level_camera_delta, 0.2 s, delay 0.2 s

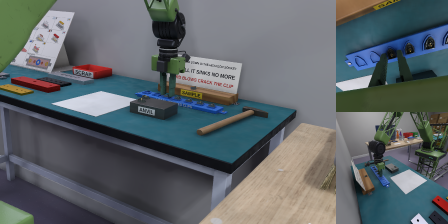R 13 320 1211, 2 100 2, 81 -1 -59, 25. Camera 338, 1 30 95, 100 -5 0

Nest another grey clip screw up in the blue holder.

R482470468499541500503
